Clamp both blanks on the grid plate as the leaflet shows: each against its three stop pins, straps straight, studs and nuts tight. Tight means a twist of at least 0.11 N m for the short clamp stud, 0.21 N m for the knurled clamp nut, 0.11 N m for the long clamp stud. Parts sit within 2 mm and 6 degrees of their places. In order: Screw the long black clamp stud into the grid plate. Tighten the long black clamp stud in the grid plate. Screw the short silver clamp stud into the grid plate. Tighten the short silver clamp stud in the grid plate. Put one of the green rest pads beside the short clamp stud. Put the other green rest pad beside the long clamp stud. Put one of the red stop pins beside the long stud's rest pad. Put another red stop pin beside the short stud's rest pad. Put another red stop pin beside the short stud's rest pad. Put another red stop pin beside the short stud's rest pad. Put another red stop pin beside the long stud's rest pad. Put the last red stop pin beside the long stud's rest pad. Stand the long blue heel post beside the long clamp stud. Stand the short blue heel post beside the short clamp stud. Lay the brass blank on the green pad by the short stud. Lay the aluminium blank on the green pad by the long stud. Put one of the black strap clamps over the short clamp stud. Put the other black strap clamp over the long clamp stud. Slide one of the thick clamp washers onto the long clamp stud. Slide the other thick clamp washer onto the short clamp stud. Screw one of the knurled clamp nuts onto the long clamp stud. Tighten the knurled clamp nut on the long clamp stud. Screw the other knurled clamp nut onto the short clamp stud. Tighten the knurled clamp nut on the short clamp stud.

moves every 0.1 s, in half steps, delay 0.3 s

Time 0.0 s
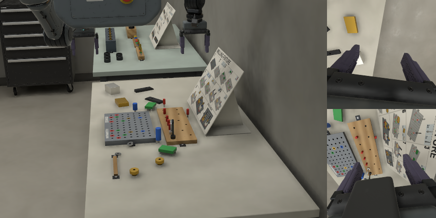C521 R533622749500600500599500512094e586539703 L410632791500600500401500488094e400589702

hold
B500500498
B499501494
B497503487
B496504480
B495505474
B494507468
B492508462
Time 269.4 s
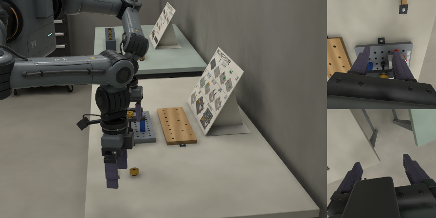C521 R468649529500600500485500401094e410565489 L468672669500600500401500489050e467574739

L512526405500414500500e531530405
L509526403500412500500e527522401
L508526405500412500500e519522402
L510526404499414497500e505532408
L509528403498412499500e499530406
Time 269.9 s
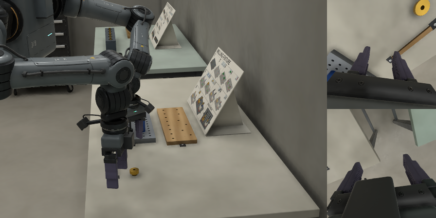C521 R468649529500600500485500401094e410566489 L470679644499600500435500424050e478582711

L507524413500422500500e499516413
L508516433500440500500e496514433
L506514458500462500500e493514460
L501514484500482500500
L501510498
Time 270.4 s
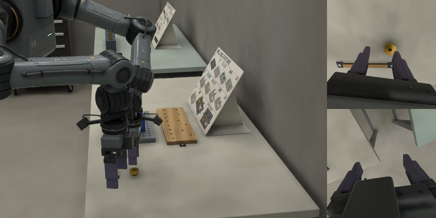C521 R468649529500600500485500401094e410566489 L472686619500600500508500400050e479588688

hold
hold
hold
L498514499
L498528499
L498530499
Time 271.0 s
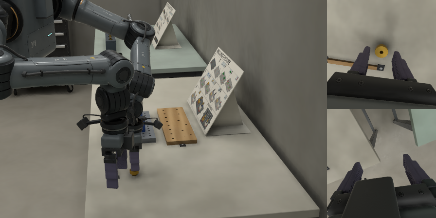C521 R468649529500600500485500401094e410565489 L473687618500600500512500401050e478590685

L500524500
L500514500499500497500
hold
L500500500
L502500501500500500460
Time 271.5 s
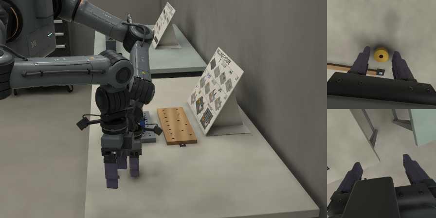C521 R468649529500600500485500401094e410565489 L472694618500600500512500401050e476593684

L502500501500500500460
L500500500500500500460
hold
hold
L500500500500500500460
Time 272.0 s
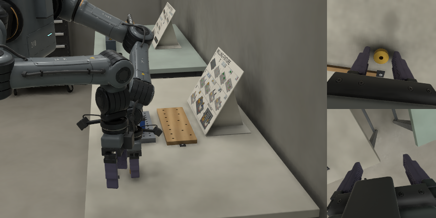C521 R468649529500600500485500401094e410565489 L473694618501600500512500401050e476593684

hold
hold
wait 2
L499472502500498500500
L498442511500492500500
L500430533500472500500e520458539
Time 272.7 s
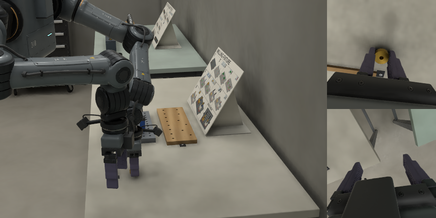C521 R468649529500600500485500401094e410565489 L472693618501600500512500401030e476593684

L496432557499448502500e524438554
L493450579501432503500e518444571
L490470592501420503500e508454579
L488480595502416501500e497470589
L488482595502416501500e484486597
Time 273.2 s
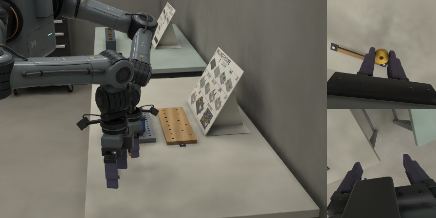C521 R468649529500600500485500401094e410565489 L471677632500600500553499415030e481581697

L491482594500416500500e473494599
L491482594500416500500e466492600
L491482594500416500500e458490597
L491482594500416500500e451484597
L489482593501416503500e445480595
